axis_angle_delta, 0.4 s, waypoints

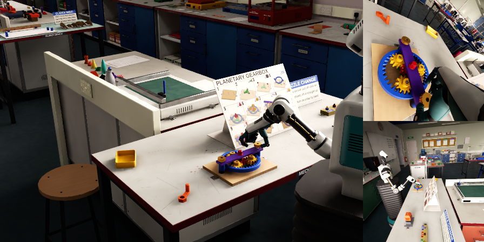R 476 -269 67, 0 0 -100, 91 42 0, 32, tips 16 14 108, 16 79 108, 6 44 74, -10 40 66, -22 40 59. Base. Camera -259 1246 885, 55 -75 -38, -81 -58 -3

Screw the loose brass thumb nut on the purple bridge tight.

position: 2.4 1.6 0.1; rotation: -0.74 -0.64 0.21 0.1; gripper: 3.1; thumb: 0.0 0.1 0.0; index: 0.0 0.1 0.0; middle: 0.0 0.0 0.0; ring: 0.0 0.0 0.0; little: 0.1 0.0 0.0
base: 0.0 0.0 0.0
